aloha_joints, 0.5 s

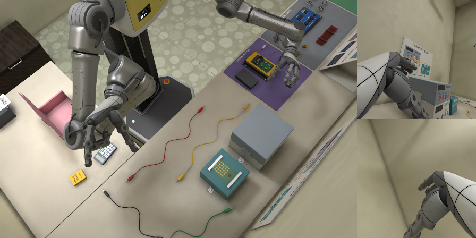R joints 20 52 0 138 -35 -113 99, 471 -543 596, 77 -54 -32, -36 -80 48, 73, tips 9 -10 133, 17 112 134, 6 47 80, -11 43 71. L joints 27 19 5 61 117 -76 -50, 651 155 167, -10 -95 -30, -68 29 -67, 104, tips 9 10 133, 25 -112 135, 6 -113 135, -11 -113 131. Torso joints 864. Camera 757 -590 1234, -30 30 -91, 81 59 -7
[0.464, 0.339, 0.083, 1.061, 2.039, -1.335, -0.876, 1.00, 0.009, 0.010, 0.133, 0.025, -0.112, 0.135, 0.006, -0.113, 0.135, -0.011, -0.113, 0.131, 0.357, 0.900, -0.007, 2.407, -0.612, -1.981, 1.722, 0.71, 0.009, -0.010, 0.133, 0.017, 0.112, 0.134, 0.006, 0.047, 0.080, -0.011, 0.043, 0.071, 0.864]

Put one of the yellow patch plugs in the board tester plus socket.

[0.465, 0.338, 0.083, 1.057, 2.039, -1.336, -0.880, 1.00, 0.009, 0.010, 0.133, 0.025, -0.112, 0.135, 0.007, -0.113, 0.135, -0.011, -0.113, 0.131, 0.389, 1.068, -0.484, 2.415, -0.252, -1.831, 1.588, 0.71, 0.009, -0.010, 0.133, 0.017, 0.112, 0.134, 0.006, 0.047, 0.080, -0.011, 0.043, 0.071, 0.865]
